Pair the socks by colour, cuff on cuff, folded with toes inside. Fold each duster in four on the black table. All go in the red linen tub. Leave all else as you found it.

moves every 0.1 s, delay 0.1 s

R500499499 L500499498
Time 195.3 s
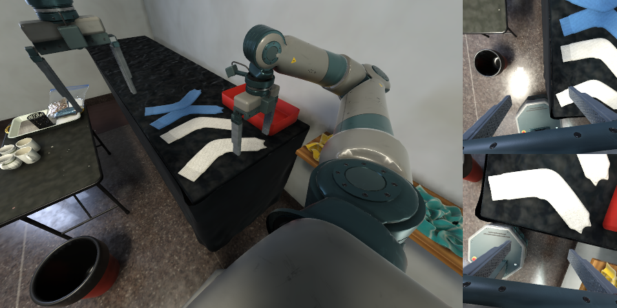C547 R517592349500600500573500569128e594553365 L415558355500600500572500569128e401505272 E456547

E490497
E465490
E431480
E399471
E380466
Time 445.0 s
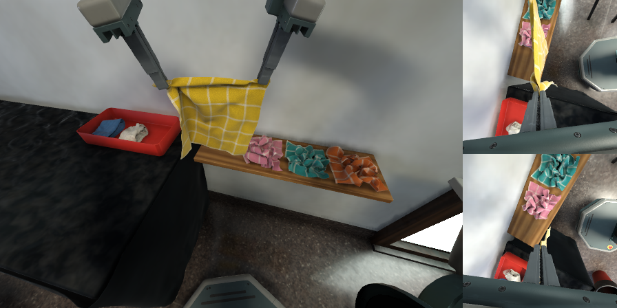C546 R519543353478596518505519402002e611497313 L460543348518596522513519403003e375509302 E494546

hold
hold
hold
hold
hold
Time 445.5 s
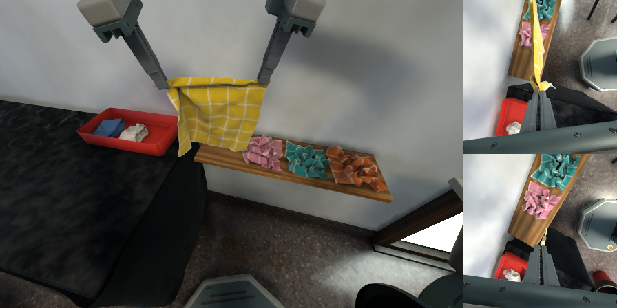C546 R519543353478596518505519402002e611497313 L460543348518596522513520403003e375509302 E494546

hold
hold
hold
hold
hold
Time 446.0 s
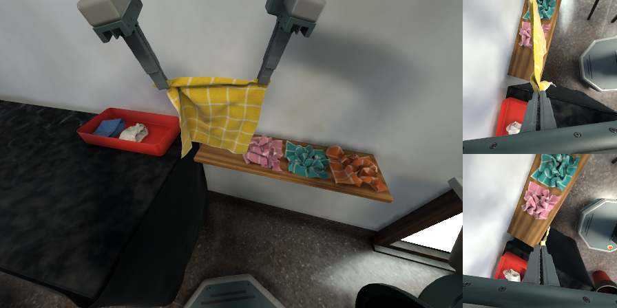C546 R519543353478596518505519402002e611497313 L460543348518596522513520403003e375509302 E494546

hold
hold
hold
hold
hold
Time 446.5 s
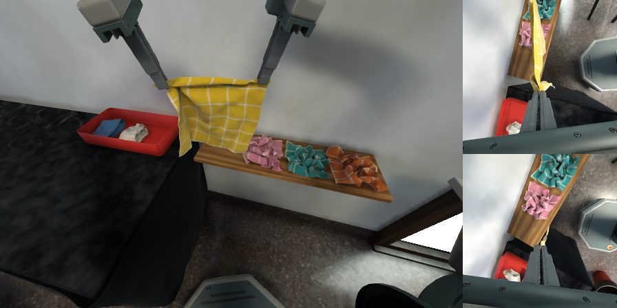C546 R519543353478596518505519402002e611497313 L460543348518596522513520403003e375509302 E494546

hold
hold
hold
hold
hold
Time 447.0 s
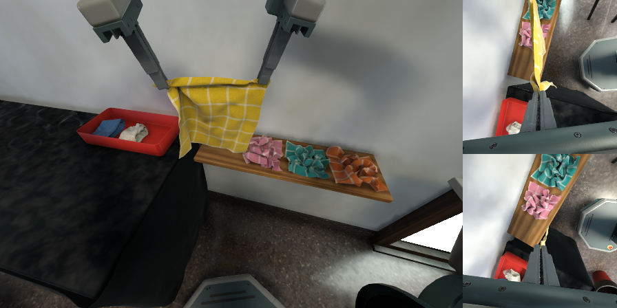C546 R519543353478596518505519402002e611497313 L460543348518596522513520403003e375509302 E494546

hold
hold
hold
hold
hold
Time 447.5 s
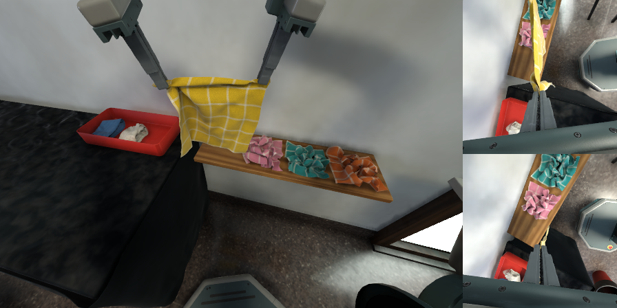C546 R519543353478596518505519402002e611497313 L460543348518596522513520403003e375509302 E494546

hold
hold
hold
hold
hold
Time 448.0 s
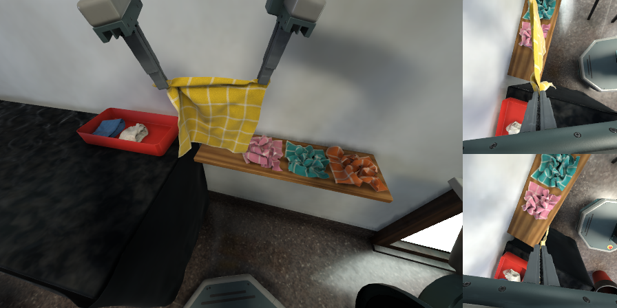C546 R519543353478596518505519402002e611497313 L460543348518596522513520403003e375509302 E494546

hold
hold
hold
hold
hold
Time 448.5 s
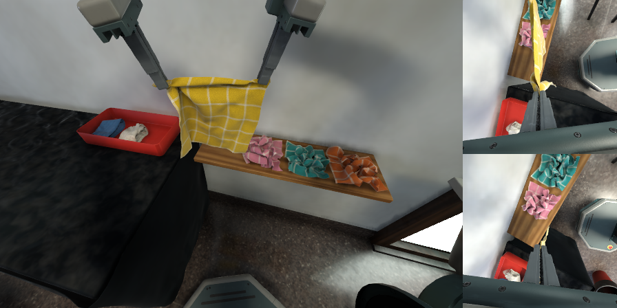C546 R519543353478596518505519402002e611497313 L460543348518596522513520403003e375509302 E494546

hold
hold
hold
R501499499 L497499499499500506500e509491502
R502498500 L496498499499500512500
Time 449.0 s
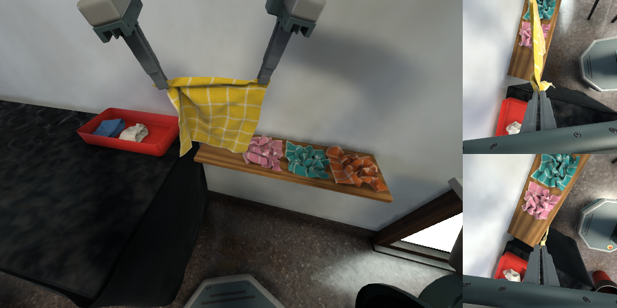C546 R519543353478596518505519402002e611497313 L460543348518596522513520403003e375509302 E494546

R502497500501500498500 L496497499498500517500
R503496500 L496496499498500519500e530472506
R503496500501500497500 L496496499498500520500e532466502
R503496500 L495496499498500520500e533462497
R503496499500501497500 L494496499499500520500e534461494
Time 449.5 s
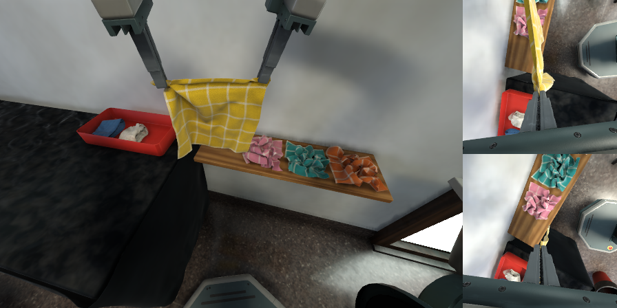C546 R519542353479596518506520402002e611496313 L459542348503598520510519402003e384501303 E494546

R503496499500501497500 L493496499498500520500e536462493
R503496500500501496500 L493495499498500520500e537463492
R503497500 L493495499498499519500e538466492
L494496499499499515500e529475494
R504499500
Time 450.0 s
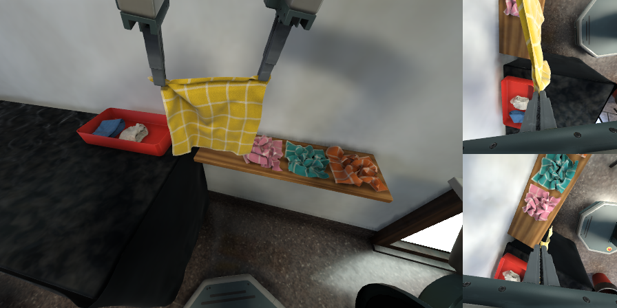C546 R519540353481597518506519402002e609495313 L458541348477596517504519402003e397486300 E494546

hold
hold
hold
hold
hold
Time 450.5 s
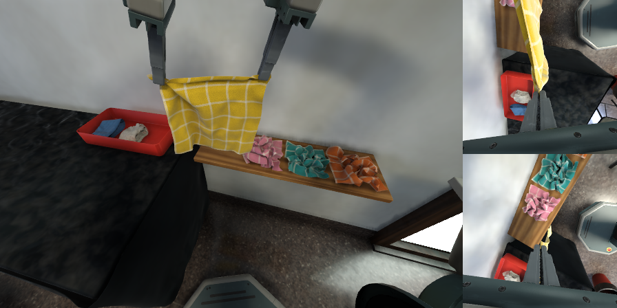C546 R519540353482597518506519402002e609495313 L458540348471594517504519402003e401482299 E494546

B500500502
B500500508
B501500519
B501500530
B502500541
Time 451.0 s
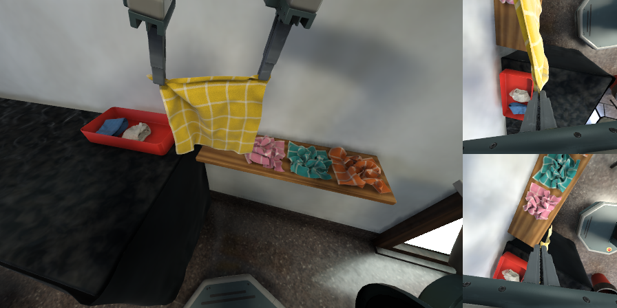C546 R519540353481597518506520402002e608495313 L458540348471594517504519402003e401482299 E494546

B502501551
B503501560
L494500499 B503500567
B503500573
B503501578
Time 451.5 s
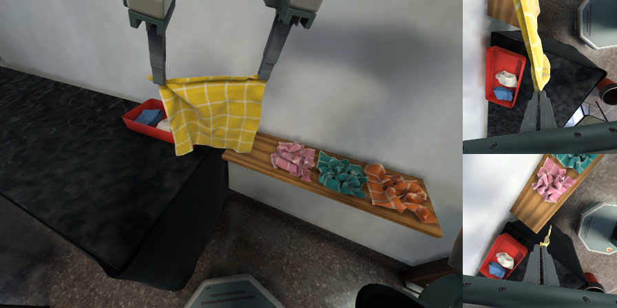C546 R519540353482597518506519402002e609495313 L458540348471594517504519402003e401482299 E494546

B503501581
B503501583
B503501583
B503501582
B503500579
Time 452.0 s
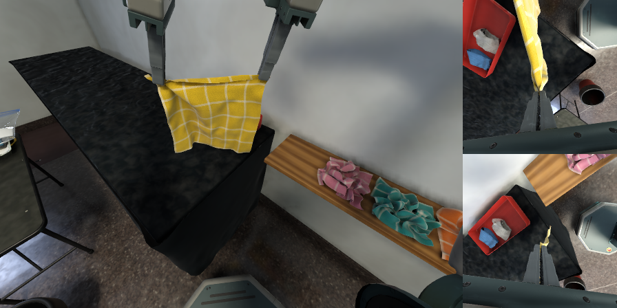C546 R519540353482597518506519402002e609495313 L458540347471594517504519402003e401482299 E494546

B503500575
B503500569
B502501561
B502501553
B502500543
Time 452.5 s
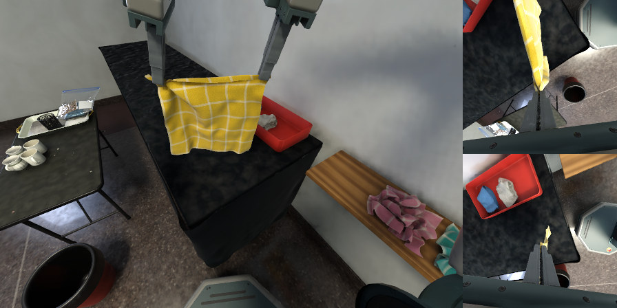C546 R519540353482597518506519402003e607494315 L458540347471594517504519402003e399482297 E494546

B501500533
B501500522
B501500512
hold
hold
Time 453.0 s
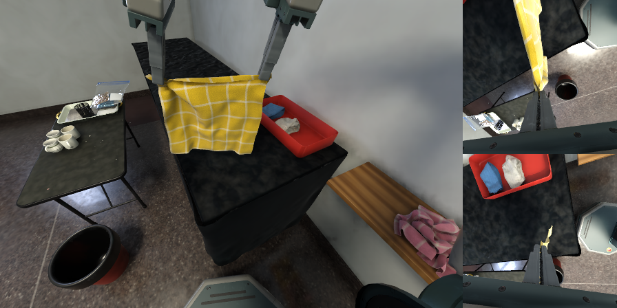C546 R519540353482597518506520402003e609494313 L458540347471594517504519402003e401482299 E494546

hold
hold
hold
R499499499500500500500 L499499499500500500500
hold
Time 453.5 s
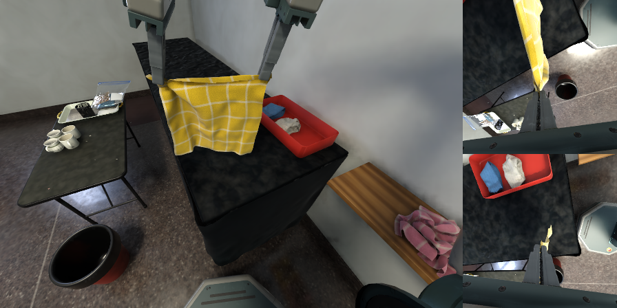C546 R519540353482597518506520402003e609495313 L457540347470594517504519402003e401482299 E494546

R500499513 L500500510e508496500
R501500535501499499500 L501500529501498501500e518496505
R501501555502498499500 L502501546e525500512
R502503566502497499500 L502502555502497501500e528507519
R502504568503497499500 L502504557502497501500e529512523
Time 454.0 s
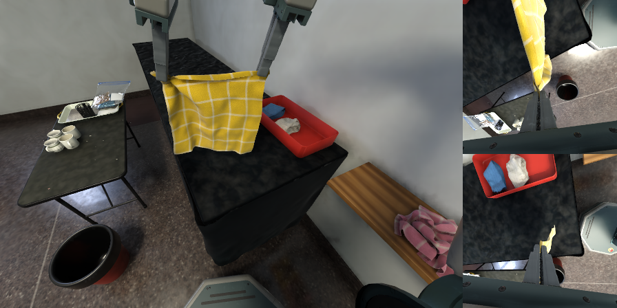C546 R519540361481597518507520402003e607496316 L458540354471594517505519402003e405481300 E494546

R501504566503497499500 L502504554503497501500e529514524
R501504562503497500500 L502504551503497501500e530515523
R501505559503497500500 L502505548503497501500
R502507556503497500500 L502506546503497502500
R501508553504497499500 L503508543
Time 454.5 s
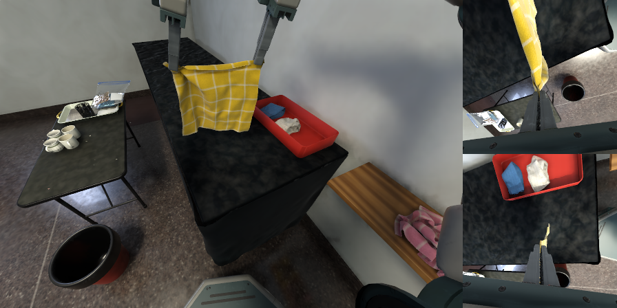C546 R519541385480596519511521403003e598501324 L460541374469594517509521403003e415486308 E494546

R502509549504497499500 L502508540503497502500
R501509544504497499500 L502509536
R501509540503497499500 L501509532503497501500
R501510536503497500500 L501510529503497501500
R501510531503497500500 L501511526503497501500e523515513
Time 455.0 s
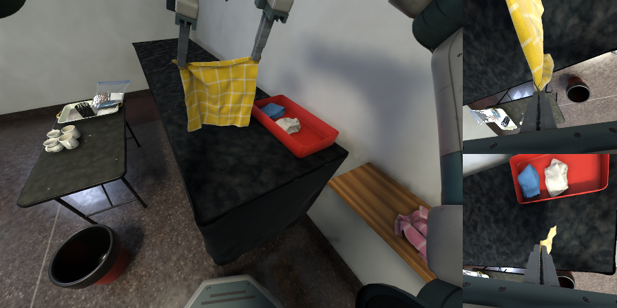C546 R519544402480596521515524404003e588505330 L461544388467593518512523403003e426492315 E494546

R501510527503497500500 L501511523502497501500
R501511522503497499500 L501511518502497501500
R500511518503497499500 L500511515502497501500
R499511513503497499500 L499512511502497501500
R500511510502497500500 L499513508502497501500
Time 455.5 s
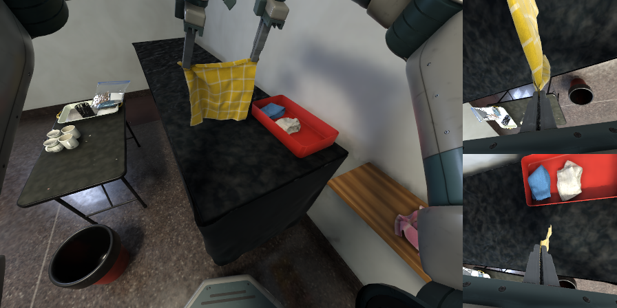C546 R520549415479595523520527406003e583509333 L462549398466592519516526405003e433497318 E494546

R500512505 L499513504
R501514501501498500500 L500514500
R501516497 L500517497
R501519495 L500519495
R501520494 L500521494
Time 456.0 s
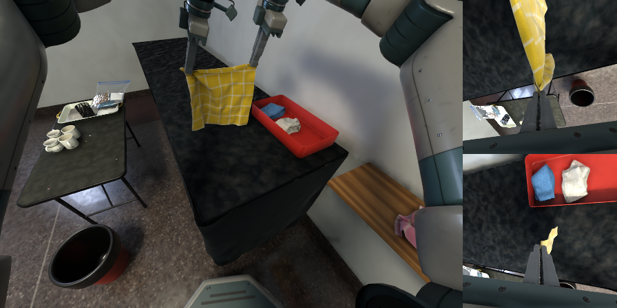C546 R520555417478594524523529407003e584513334 L463554400465591520518528406003e433500320 E494546

R501522492e510509500 L500522493e493506503
R502522490 L501523490501500499500
R503522488 L502523487
R504522484 L503523484
R505523481 L504523480500500498500
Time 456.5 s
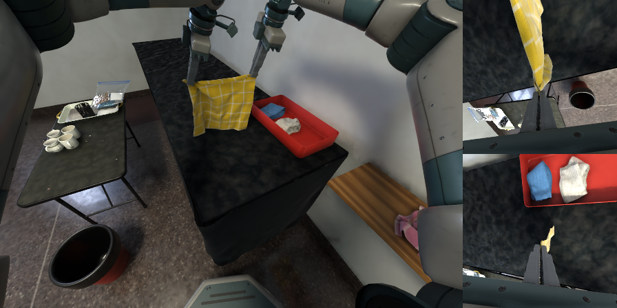C546 R521563415478594524523529407003e589516334 L463564398465591521518528406003e429501321 E494546

R506524477 L506523477
R507524473 L507523473500500498500
R508523470 L507523471500499498500
R509523469 L508524469500499498500
R509523469 L508524469500500498500
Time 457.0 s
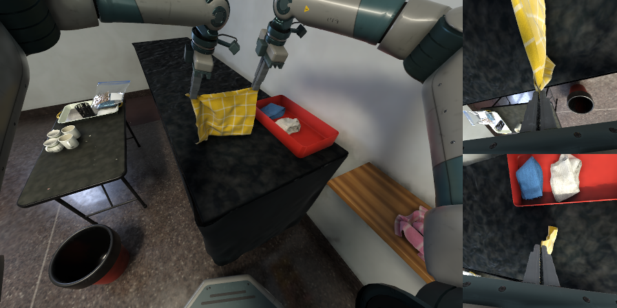C546 R523573407478594525523530407003e599519331 L466573390467592522519529406003e423502320 E494546

R508523469 L507524469500500498500
R508523470 L507524470500500498500
R508523471e519508492 L507523471500500497500
R507523472e518507492 L507523472500500497500
R508523473 L507523473500500497500
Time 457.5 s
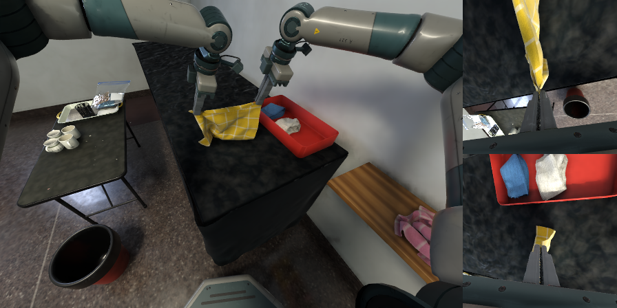C546 R526581397478594525523530407003e609523328 L469581380469592522520529406003e418504320 E494546

R507523473 L507523473501500497500
R508523472 L507523473501499497500
R508523472 L507522473501499497500
R507522472 L507522472500500497500
R507521473 L507522472500500497500
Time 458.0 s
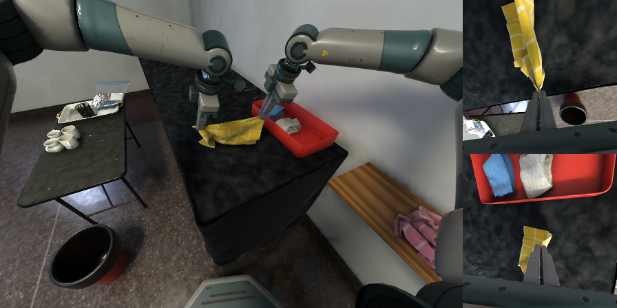C546 R529591386478594524523529407003e616526324 L472591369473593523521529407003e415506320 E494546

R507521473 L506522473500500497500
R507521473 L506521473501500497500
R507521473 L507521473501500497500
R507521473 L507520473500500496500e498507502
R507520473499500499500e511507493 L507520473500500496500
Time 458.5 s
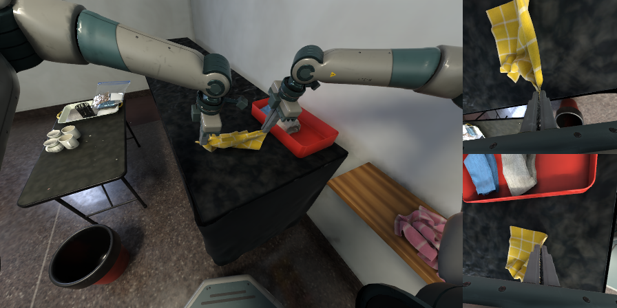C546 R532599377478594524523529407003e623530321 L475599360476594524522529407003e413509321 E494546

R507520473e511507493 L506520474499500496500
R507519474498500499500e509506494 L506520474499500496500
R507519474 L506520474499499496500
R507519474498500499500 L506519474499499496500
R507518474498500499500 L507518474499500496500
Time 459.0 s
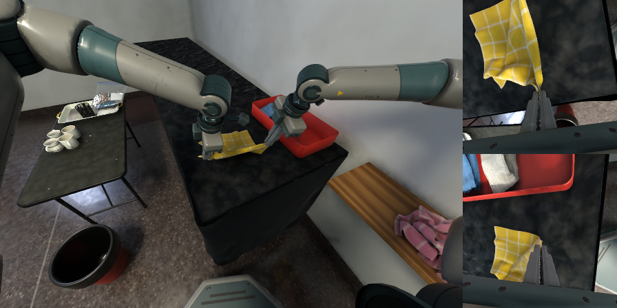C546 R535607367478595523523528407003e627533318 L477607350481595524523528407003e412511322 E494546

R507518474 L507518474499500496500
R507518475498499499500 L506518474499500496500
R507517475498499499500 L506517475499500495500
R505514479 L505514479
L503509486
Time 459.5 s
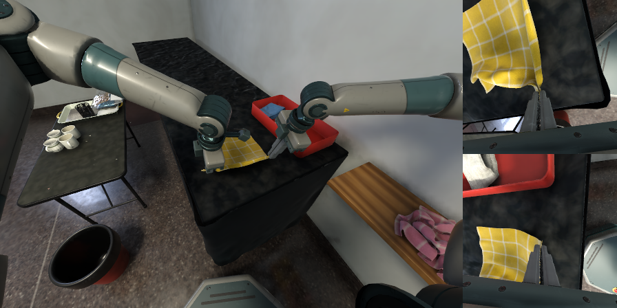C546 R538615356479595521524526406003e631537315 L480615339486596523525526407003e412515324 E494546

R501503493
hold
hold
hold
hold
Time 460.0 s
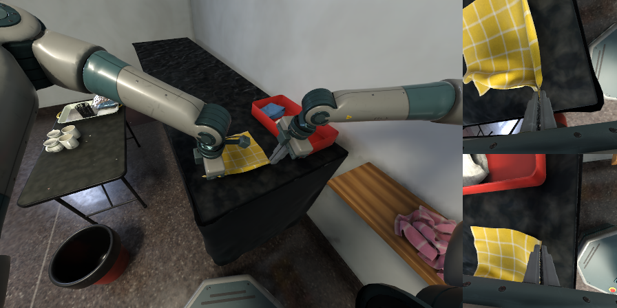C546 R539618353479596520524525406003e632538314 L481618336488597522526525407003e412517325 E494546

hold
L498499499
hold
hold
hold
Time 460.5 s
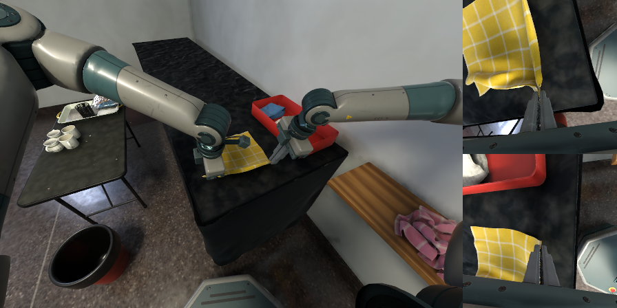C546 R539618353479596520524525406003e632538314 L481618336488597522526525407003e412517325 E494546

L499500498
R501504498499500499500 L501505495499499499500
R502509497497500499500 L503510491498499498500
R503514496496500499500 L504514488497500497500
R504515496496499499500e497504503 L505515487496500496500
R504516495496499498500 L505513487496500496500
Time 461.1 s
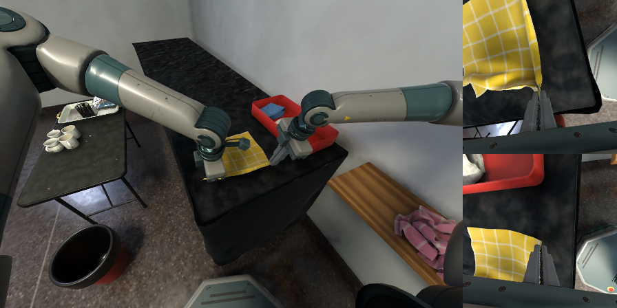C546 R539620353479596518524522406003e632539315 L482620335490597521527523406003e412519325 E494546

R504516495496499498500 L504511488496500496500
R504516495496499498500 L503508488496500497500
R504515496496499498500 L503506490496500497510
R503510497 L502503491497500498508
R502506497498500499500 L501501492499500498509
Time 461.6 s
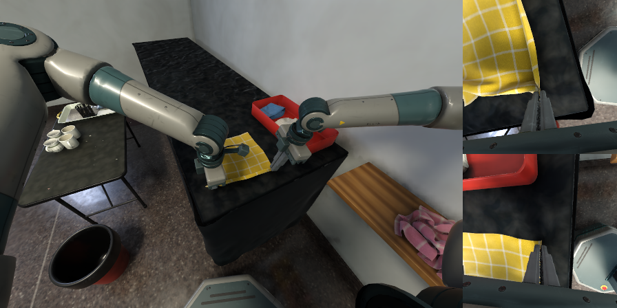C546 R541627351481597512526517405003e631541316 L484625330495599516527517405012e410524326 E494546

L501500493
L500499494500500499511
R499499499 L500498494
L499497494e501496499
L498492493498500500500
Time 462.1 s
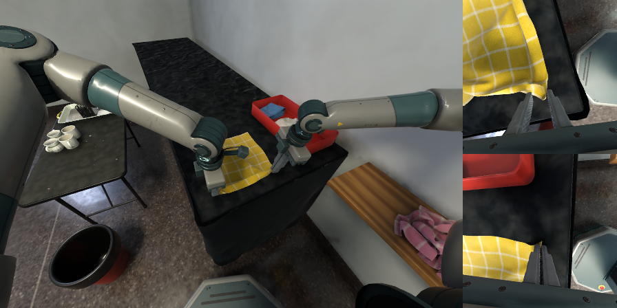C546 R541628351482598510526515405003e631542316 L484625328496599514528515405032e409525326 E494546

L497485492496500499500
L495475491495500499500
L493467490494500498500
L491464489494500498500
L491466490494501498500
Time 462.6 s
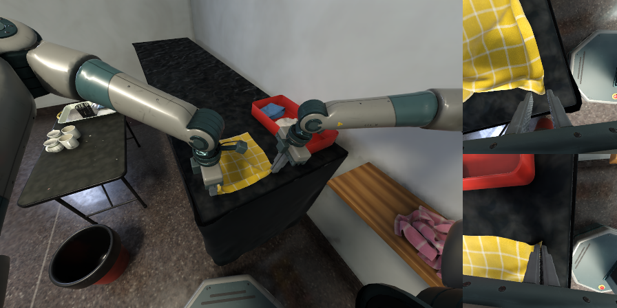C546 R541628351482598510526515405003e631542316 L483619325497599510528510405032e407520324 E494546

L491471493496505499500
L490477497497510500500
L488481502498514500500
L485484507498516500500
L482485512498517500500
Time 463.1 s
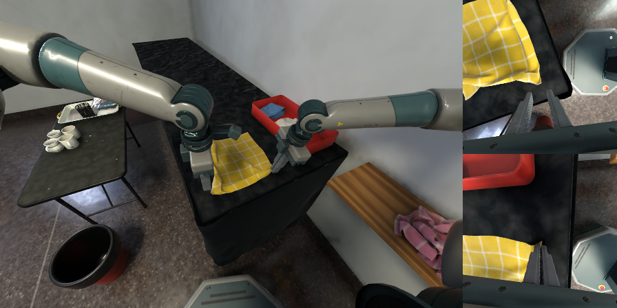C546 R541628351482598510526515405003e631542316 L480608323499600505520505402032e399516320 E494546

L479485517499518500500
L476486522499518500500e478503489
L473487527499518501500e477503489
L471488532499517501500
L469489536499517500500
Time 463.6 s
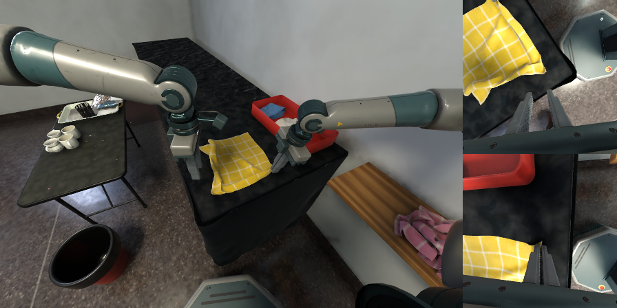C546 R541628351482598510526515405003e631542316 L472603330500600503497503400032e390516316 E494546

L466490541499517500500
L464491544499517500500
L462492548500518500500e485511494
L460493551500518500500
L459495555500518501500
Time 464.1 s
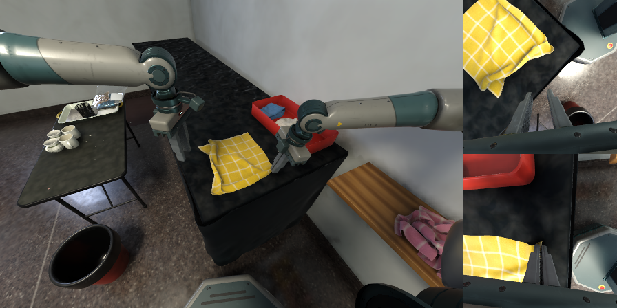C546 R541628351482598510526515405003e631542316 L461599344501600501476501403032e382520312 E494546

L459497555500517501500
L469498541500512501500
hold
L492499509
hold
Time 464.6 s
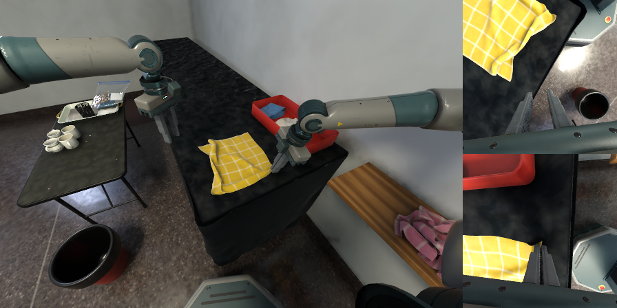C546 R541628351482598510526515405003e631542316 L446598365500600499455499411032e380525312 E494546

hold
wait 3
L501499499
hold
L501499499
hold
